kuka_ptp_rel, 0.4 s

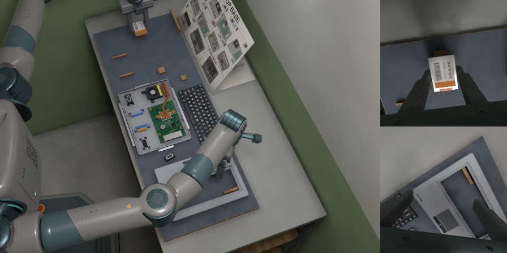R joints 90 -3 -91 47 -89 89 -104, 746 51 971, 0 0 -100, -45 -89 0, 128. L joints 102 84 -114 80 93 -78 -80, 479 724 914, 0 1 -100, 97 24 0, 53. Torso joints 724. Base. Camera 525 -632 2510, 6 47 -88, 99 -11 1

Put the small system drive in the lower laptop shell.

R: PTP_REL {A1 -0.01, A2 -0.06, A3 -0.01, A4 -0.11, A5 0.00, A6 0.00, A7 -0.05}
L: PTP_REL {A1 -1.05, A2 0.85, A3 2.63, A4 15.86, A5 -2.65, A6 -1.40, A7 15.31}
L: GRIP(43.3)
